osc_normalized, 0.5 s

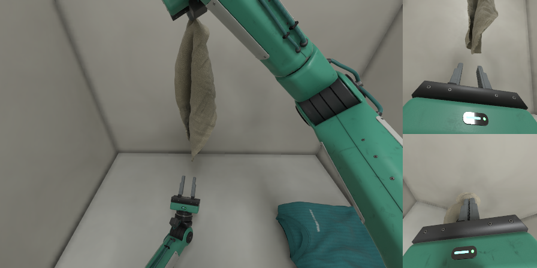R 663 22 1638, 90 -1 -44, 21 -87 45, 3. L 587 51 1080, 74 -13 66, -16 -99 -1, 34. Base. Head 0 38. Camera 142 0 1664, 79 0 -62, 0 -100 0

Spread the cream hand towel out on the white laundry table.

[0.001, -0.002, 0.000, 0.000, 0.000, 0.000, 0.95, 0.017, -0.046, 0.085, 0.246, -0.358, 0.301, 0.38, 0.000, 0.000, 0.000, 0.000, 0.000]
